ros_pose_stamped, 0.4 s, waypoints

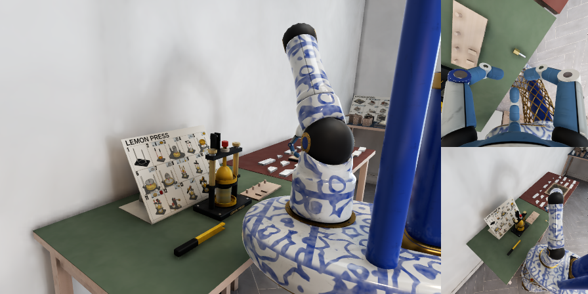R 164 -490 166, 0 0 -100, -95 30 0, 37, tips 0 -28 132, 22 13 133, -22 13 133. Base. Camera 24 691 493, 38 -89 -24, -92 -40 2
pose: {position: {x: 0.1639, y: -0.4898, z: 0.1657}, orientation: {x: -0.591, y: 0.807, z: -0.001, w: 0.002}}
gripper: {position: 0.0368}
thumb: {thumb_x: 0.0000, thumb_y: -0.0282, thumb_z: 0.1324}
index: {index_x: 0.0222, index_y: 0.0128, index_z: 0.1326}
middle: {middle_x: -0.0220, middle_y: 0.0126, middle_z: 0.1326}
base: {forward: 0.0000, left: 0.0000, turn_left: 0.000}

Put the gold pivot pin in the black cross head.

pose: {position: {x: 0.1632, y: -0.4917, z: 0.0303}, orientation: {x: -0.582, y: 0.813, z: -0.004, w: -0.001}}
gripper: {position: 0.0364}
thumb: {thumb_x: 0.0000, thumb_y: -0.0258, thumb_z: 0.1326}
index: {index_x: 0.0232, index_y: 0.0128, index_z: 0.1326}
middle: {middle_x: -0.0224, middle_y: 0.0127, middle_z: 0.1328}
base: {forward: -0.0001, left: 0.0001, turn_left: 0.000}
